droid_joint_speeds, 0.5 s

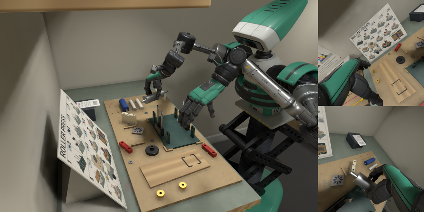R joints 124 20 -100 83 77 -109 120, 591 -108 969, 1 0 -100, 44 -90 0, 29, tips 15 24 124, 23 69 125, 5 69 126, -10 42 56, -22 41 51. L joints 93 55 -49 108 66 -97 42, 559 236 1040, 0 0 -100, -100 0 0, 96, tips 15 12 123, 21 -106 124, 4 -106 125, -12 -107 122, -28 -104 102. Torso joints 160. Base. Camera 898 767 1415, -31 -82 -47, -94 35 1

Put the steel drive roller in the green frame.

[0.32, -0.53, -0.31, -0.33, 0.82, -0.16, 0.79, 0.85, 0.000, 0.000, 0.000, 0.000, 0.000, 0.000, 0.000, 0.000, 0.000, 0.000, 0.000, 0.000, 0.000, 0.000, 0.000, 0.00, 0.00, 0.00, 0.00, 0.00, 0.00, 0.00, 0.00, 0.000, 0.000, 0.000, 0.000, 0.000, 0.000, 0.000, 0.000, 0.000, 0.000, 0.000, 0.000, 0.000, 0.000, 0.000, 0.000, 0.000, 0.000, 0.000]
